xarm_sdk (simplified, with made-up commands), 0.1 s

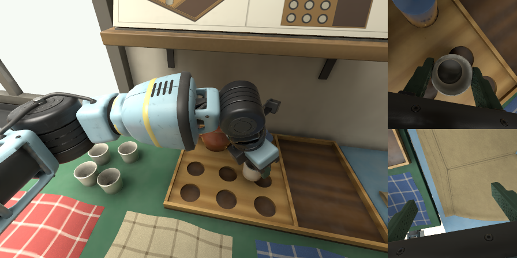R 383 -485 1026, 0 0 -100, 0 -100 0, 110. L 538 -78 853, 26 -33 -91, -78 -63 0, 54. Base. Head 12 40. Camera 232 17 1203, 75 15 -64, 20 -98 0
right.set_servo_cartesian([382.9, -484.6, 1025.9, 179.9, 0.0, 0.0])
right.set_gripper_position(850)
left.set_servo_cartesian([537.7, -77.8, 853.3, 179.7, -25.1, -51.1])
left.set_gripper_position(419)
base.move(0.0, 0.0, 0.0)
head.move(11.5, 40.1)

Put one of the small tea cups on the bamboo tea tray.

right.set_servo_cartesian([382.9, -484.5, 1025.7, 180.0, -0.1, 0.0])
left.set_servo_cartesian([536.8, -103.4, 846.3, 179.7, -25.2, -51.0])
left.set_gripper_position(400)
base.move(-0.1, 0.0, 0.0)
